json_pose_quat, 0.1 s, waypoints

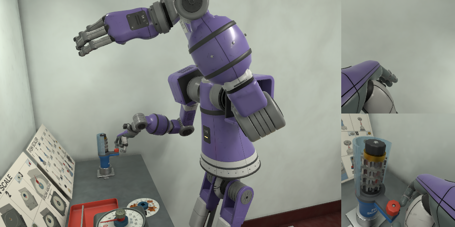R 327 -427 120, 30 8 -95, 25 -97 0, 17, tips 17 24 106, 17 70 108, 7 43 74, -10 41 66. L 507 245 677, 32 -86 -40, -93 -36 3, 96, tips 15 12 123, 21 -106 124, 4 -106 125, -13 -107 122. Base. Camera 629 865 648, -42 -88 -24, -90 43 -1
{"right": {"position": [0.327, -0.427, 0.120], "rotation": [0.020, -0.980, -0.125, -0.155], "gripper": 0.017, "thumb": [0.017, 0.024, 0.106], "index": [0.017, 0.070, 0.108], "middle": [0.007, 0.043, 0.074], "ring": [-0.010, 0.041, 0.066]}, "left": {"position": [0.507, 0.245, 0.677], "rotation": [0.320, 0.695, -0.465, 0.445], "gripper": 0.096, "thumb": [0.015, 0.012, 0.123], "index": [0.021, -0.106, 0.124], "middle": [0.004, -0.106, 0.125], "ring": [-0.013, -0.107, 0.122]}, "base": [0.000, 0.000, 0.000]}

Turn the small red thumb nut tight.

{"right": {"position": [0.330, -0.441, 0.120], "rotation": [0.019, -0.980, -0.124, -0.155], "gripper": 0.016, "thumb": [0.017, 0.025, 0.106], "index": [0.017, 0.069, 0.108]}, "left": {"position": [0.507, 0.246, 0.677], "rotation": [0.321, 0.695, -0.464, 0.446]}}
